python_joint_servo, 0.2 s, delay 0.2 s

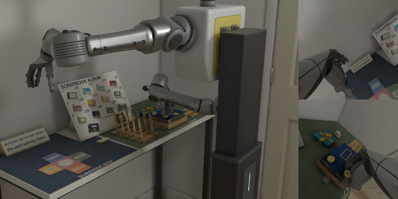R joints -5 -1 -28 107 -41 -110 94, 413 -228 74, 0 0 -100, 17 -98 0, 31, tips 15 27 134, 26 74 135, 7 75 136, -11 43 68. L joints 26 87 -36 126 51 -58 57, 574 420 338, 0 0 -100, -100 0 0, 104, tips 9 10 133, 25 -112 135, 6 -113 135, -11 -113 131. Torso joints 888. Base. Camera -759 1417 766, 59 -76 -29, -79 -62 0
right.servo_j([-0.080, -0.016, -0.483, 1.872, -0.715, -1.924, 1.639])
right.gripper.move(0.031)
right.move_thumb(0.015, 0.027, 0.134)
right.move_index(0.026, 0.074, 0.135)
right.move_middle(0.007, 0.075, 0.136)
right.move_ring(-0.011, 0.043, 0.068)
left.servo_j([0.459, 1.511, -0.635, 2.205, 0.891, -1.013, 0.994])
left.gripper.move(0.104)
left.move_thumb(0.009, 0.010, 0.133)
left.move_index(0.025, -0.112, 0.135)
left.move_middle(0.006, -0.113, 0.135)
left.move_ring(-0.011, -0.113, 0.131)
torso.move(0.888)
base.move(0.000, 0.000, 0.000)

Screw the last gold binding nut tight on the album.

right.servo_j([-0.153, 0.240, -0.624, 2.080, -0.531, -1.678, 1.304])
right.move_thumb(0.014, 0.027, 0.134)
right.move_index(0.025, 0.074, 0.135)
right.move_middle(0.007, 0.074, 0.136)
right.move_ring(-0.011, 0.043, 0.071)
left.servo_j([0.459, 1.510, -0.636, 2.207, 0.889, -1.014, 0.996])
